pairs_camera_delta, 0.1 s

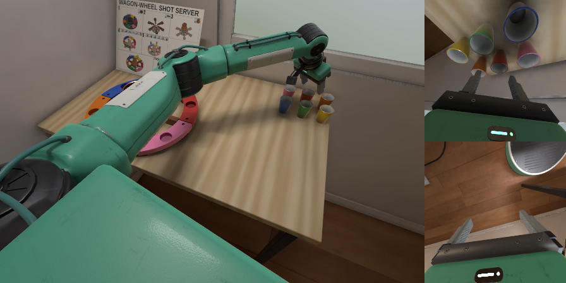R 548 285 217, 0 64 77, -85 -40 33, 110. L 367 -205 714, 45 36 82, -48 -67 56, 64. Base. Head 32 50. Camera 1318, 0 -64 -77

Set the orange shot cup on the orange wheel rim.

R: position x=+0 y=+0 z=+0 rotation rx=+0.0 ry=+0.0 rz=+0.0 | L: position x=+51 y=+5 z=-5 rotation rx=+1.5 ry=+1.8 rz=-0.8 | base forward=+0 left=+0 turn_left=+0.0
